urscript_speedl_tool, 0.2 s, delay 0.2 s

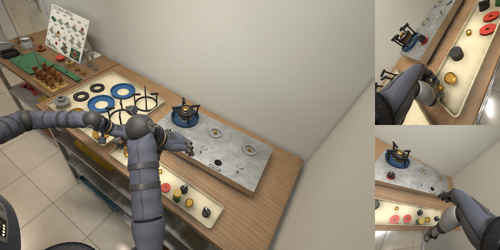R -2 598 449, 0 100 0, 84 0 55, 96, tips 15 -12 123, 21 106 124, 4 106 125, -13 107 122, -28 104 102. L -225 848 674, 0 100 0, -93 0 -38, 12, tips 15 -27 124, 15 -66 125, 7 -43 74, -10 -40 66, -22 -39 60. Base. Camera 871, 6 71 70, 100 -9 0

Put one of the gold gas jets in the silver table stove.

speedl(in_tool([0.000, 0.000, 0.000, 0.00, 0.00, 0.00]), a=5) # right
rq_move(0) # right
set_thumb([0.000, 0.000, 0.000]) # right
set_index([0.000, 0.000, 0.000]) # right
set_middle([0.000, 0.000, 0.000]) # right
set_ring([0.000, 0.000, 0.000]) # right
set_little([0.000, 0.000, 0.000]) # right
speedl(in_tool([0.000, 0.000, 0.000, 0.00, 0.00, 0.00]), a=5) # left
rq_move(228) # left
set_thumb([0.000, -0.013, 0.002]) # left
set_index([-0.004, 0.007, 0.000]) # left
set_middle([0.000, 0.000, 0.000]) # left
set_ring([0.000, 0.000, 0.000]) # left
set_little([0.000, 0.000, 0.000]) # left
set_base([0.000, 0.000, 0.00])
